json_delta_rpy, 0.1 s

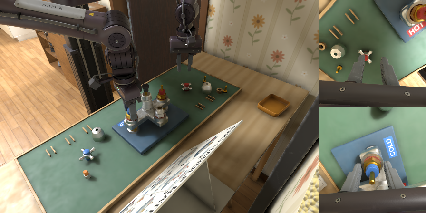R 465 -73 112, 0 0 -100, -99 16 0, 41. L 434 202 160, 0 0 -100, -62 -78 0, 28. Base. Camera 934 -297 580, -60 45 -66, 62 78 -4

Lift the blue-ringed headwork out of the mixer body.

{"right": {"position": {"x": -0.3, "y": 0.0, "z": 0.1}, "rotation": {"roll": 0.0, "pitch": 0.0, "yaw": -11.4}}}
